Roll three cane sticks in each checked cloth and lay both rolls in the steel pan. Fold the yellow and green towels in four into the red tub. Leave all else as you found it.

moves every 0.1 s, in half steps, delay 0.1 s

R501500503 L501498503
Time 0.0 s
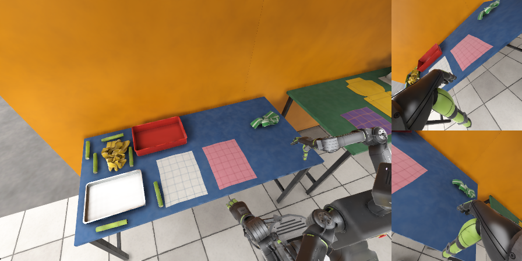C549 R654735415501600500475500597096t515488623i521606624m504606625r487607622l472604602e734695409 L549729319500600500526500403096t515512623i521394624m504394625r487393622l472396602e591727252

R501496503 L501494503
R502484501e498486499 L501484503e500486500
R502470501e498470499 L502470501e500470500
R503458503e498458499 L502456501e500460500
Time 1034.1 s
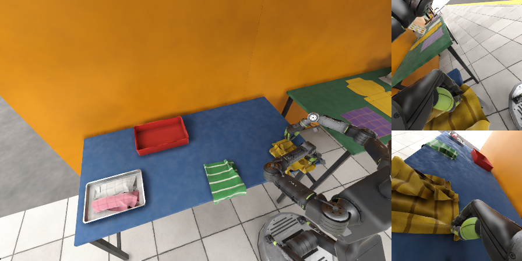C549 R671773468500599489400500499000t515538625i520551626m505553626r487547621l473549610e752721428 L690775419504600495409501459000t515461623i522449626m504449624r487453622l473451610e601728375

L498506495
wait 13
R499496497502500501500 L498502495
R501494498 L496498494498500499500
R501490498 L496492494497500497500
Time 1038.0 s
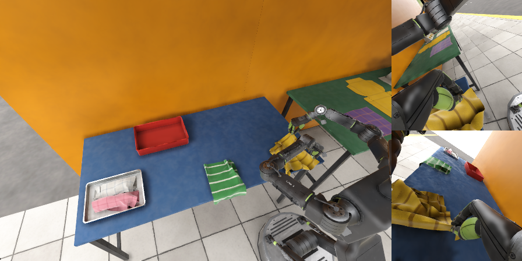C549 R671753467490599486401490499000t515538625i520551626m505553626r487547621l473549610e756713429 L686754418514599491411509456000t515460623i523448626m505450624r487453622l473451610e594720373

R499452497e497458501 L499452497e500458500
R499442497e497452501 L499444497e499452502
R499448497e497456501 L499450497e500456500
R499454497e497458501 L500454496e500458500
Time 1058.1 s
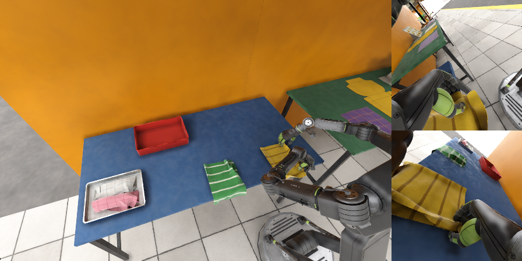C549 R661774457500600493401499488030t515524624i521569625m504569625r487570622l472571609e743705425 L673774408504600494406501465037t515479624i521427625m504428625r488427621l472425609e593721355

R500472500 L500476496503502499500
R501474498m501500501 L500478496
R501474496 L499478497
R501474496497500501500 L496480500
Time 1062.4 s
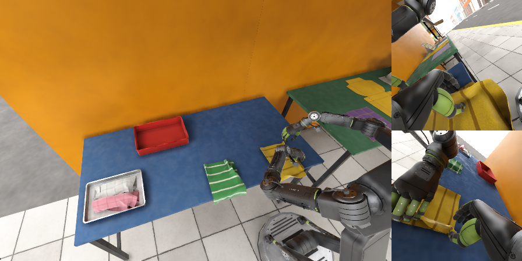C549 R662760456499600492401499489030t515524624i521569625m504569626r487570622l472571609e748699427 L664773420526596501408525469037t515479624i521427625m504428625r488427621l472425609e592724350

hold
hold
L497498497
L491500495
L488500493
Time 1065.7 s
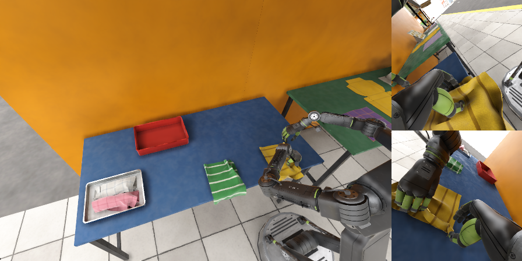C549 R662760456500600492401499489030t515524624i521569625m504569626r487570622l472571609e748699427 L657776417505600496405504468022t516469622i521433625m504430624r488432621l472430609e590719353

Lt499502501i500501500r500503500l500504500
Lt499505502i500499501r500503500
L501500498499500502500l500502500
Lt500504502r500502500l500502500
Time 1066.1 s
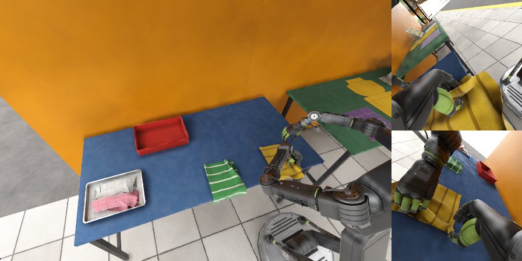C549 R662760456499600492401499489030t515524624i521569625m504569626r487570622l472571609e748699427 L657776417503600496405502468020t515468623i521434625m504432624r488436621l472434609e590719353

Lr500502500
Lt500504501m500501501l500502500
Lr500502500
Lt499503501l500502500
L497504497
hold
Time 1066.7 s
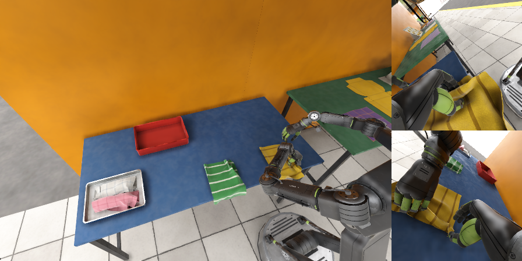C549 R662760456499600492401499489030t515524624i521569625m504569626r487570622l472571609e748699427 L657775417503600495405501468021t516470624i521434625m504434625r488439621l472437609e590719354

Li500501500m500501500r500501500
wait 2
L499504497t500504500i500498500m500499500r500498501l500498501
L503504499t499512501i500490501m500491501r500488501l500489502
L504504500t499521501i500482501m500484501r500482501l499479501
L505504498t499523501i500481500m500480500r500478500l500480499
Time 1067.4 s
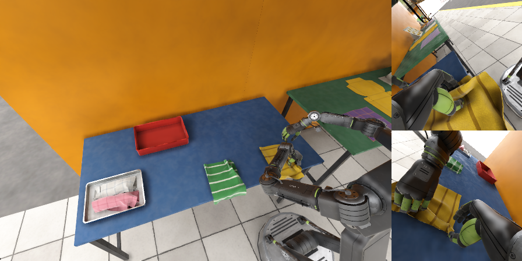C549 R662760456499600492401499489030t515524624i521569625m504569626r487570622l472571609e748699427 L658775417503600495405501468023t516471624i521432625m504433625r488436622l472434610e590719354

L505504498t500522500i500484499m500482500l501487498
L503504497t500519499i500493499m500486499r500490499l502493499
L503504499t501515499i500498500m500496500l501497500
L503504499t501511499i500501500m500501500l500498500
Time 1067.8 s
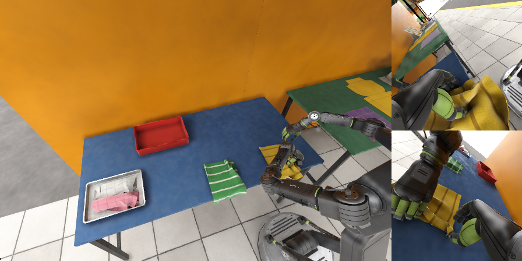C549 R662760456499600492401499489030t515524624i521569625m504569626r487570622l472571609e748699427 L659775417502600495405501468065t515492624i521412625m504412625r488415622l472414610e591719355

L504502500l500499500
L505502498t500503500m500502500
L503502497t500500501m500501500
Lt500497500
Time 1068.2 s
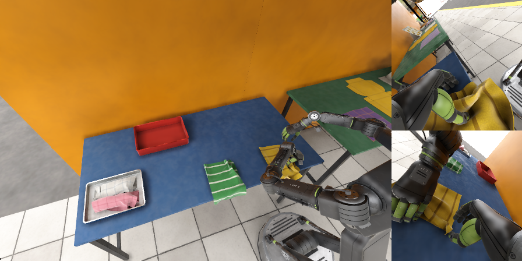C549 R662760456499600492401499489030t515524624i521569625m504569626r487570622l472571609e748699427 L660776418502600495405501468074t515502624i521413625m504413625r488413622l472411609e592719355

Lt500495500
Lt500494500
Lt500494500
Lt500494500
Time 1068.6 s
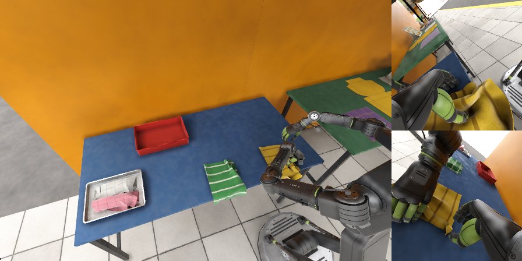C549 R662760456499600492401499489030t515524624i521569625m504569626r487570622l472571609e748699427 L660776418502600495405501468070t515498624i521413625m504413625r488413622l472411609e592719355

L501502498t500494500
Lt500494501
hold
Lt500495501
L506502500t500494501
L512502502
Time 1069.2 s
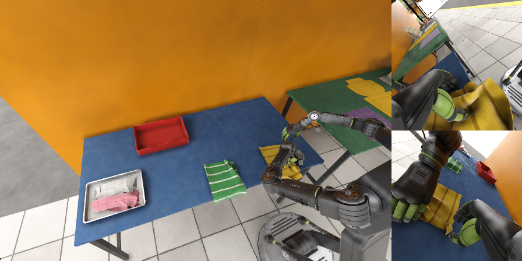C549 R662760456499600492401499489030t515524624i521569625m504569626r487570622l472571609e748699427 L660775418502600495405500468067t515495624i521413625m504413625r488413622l472411609e593719356

L514502503
L516502504
L516502504t500495500
L516500504
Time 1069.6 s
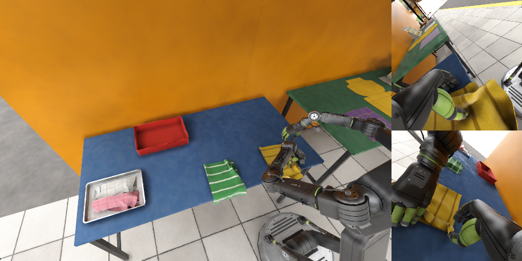C549 R662760456499600492401499489030t515524624i521569625m504569626r487570622l472571609e748699427 L663775419502600495405500468066t515494625i521413625m504413625r488413622l472411609e594719357

L516500504
L516500504
L516500504
L516500504t500497499
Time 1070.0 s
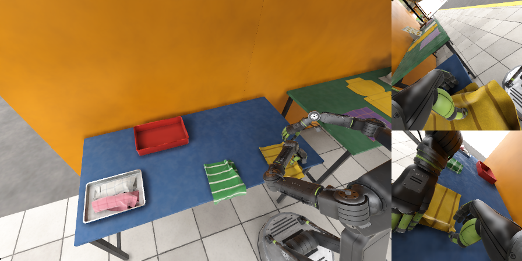C549 R662760456499600492401499489030t515524624i521569625m504569626r487570622l472571609e748699427 L666775420502600495405500468064t515492625i521413625m504413625r488413622l472411609e597719359

L516500504
L513500505
L509500504t500499500
L504500500
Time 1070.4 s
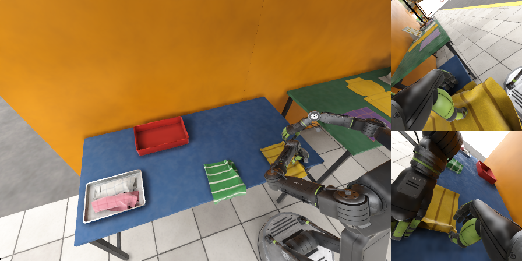C549 R662760456499600492401499489030t515524624i521569625m504569626r487570622l472571609e748699427 L669775422502600495405500468063t515491624i521413625m504413625r488413622l472411609e600719361

Lt499500500
hold
hold
R504490495501514503500t500489500i500511500m500511500r500511500l501509500 L499484497t500494500i500505500m500505500r500505500l500503500
R510482491500526506500t500483500i500518500m500516500r501513500l500517500e540488496 L499466497
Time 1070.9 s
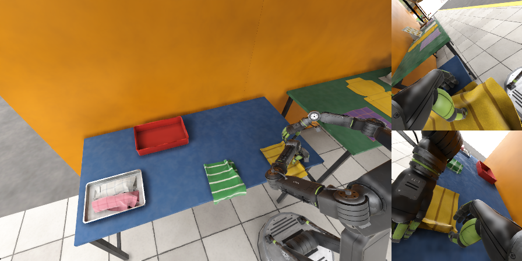C549 R662760456499600492401498490030t515524624i521569625m504569626r487570622l472572609e750699426 L670775422502600495405501468064t515492624i521413625m504413625r488413622l472411609e599719361

R513478488499530508500i500516500m500516500r501513500 L499458497i500505500m500505500r500505500l500503500
R513478488499532508500r500510500l500509500 L500462496t500499500i500501500m500500501r500506500l500506500
R511482489499532508500 L499466497t500493500i500504500m500502500l500506500
R509486488499530508500l500501500 L499468497t500500501i500503500m500503500r500501500l500502500
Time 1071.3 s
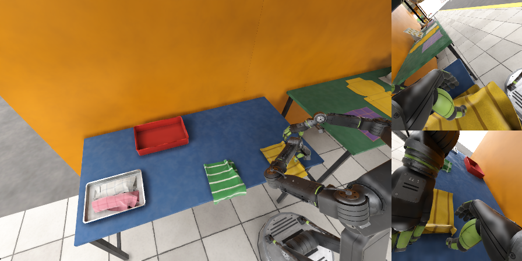C549 R665756454493599493401493510063t515508624i521586625m504586626r488584622l472588609e758696425 L670768422503600495405501468053t515486624i521418625m504418625r488419622l472416610e597717361

R509490488498524510500 L494472498502490494500t500494500i500504500m500503499r500499500
R509492488500518511500 L489476496504480491500t500503500i500501500m500502500
R508494490505516510500 L482478497504474491500
R508492490505516510500 L477478498504474491500i500499500
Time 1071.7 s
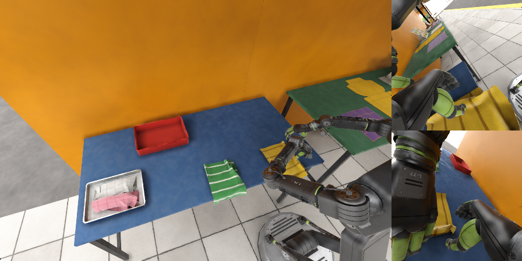C549 R666754452484599494405486529065t515507624i521587625m504587626r487588622l472589609e766695422 L669763422506600497408504461046t515482624i521422625m504421625r488420622l472418610e594717360

R510494491503516510500 L473480498504474489500
R510494491503518510500 L467480498504474489500
R506494490505516510500 L462482498504474491500
R506494490505516510500 L460484499504474491500
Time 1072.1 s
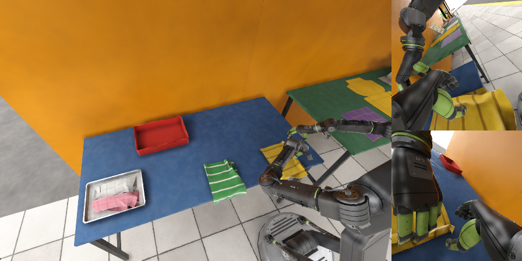C549 R668753451476597500411478540065t515507624i521587625m504587626r487588622l472589609e771697419 L663758422514599502418512444050t515486624i521421625m504421625r488420622l472418610e588718352

R508496490503516510500 L459484501502474488500
R508498490503518510500 L459486501502474488500
R506498490503518510500 L460488499504474491500e478500463
R504498489505516510500 L462490498504474491500
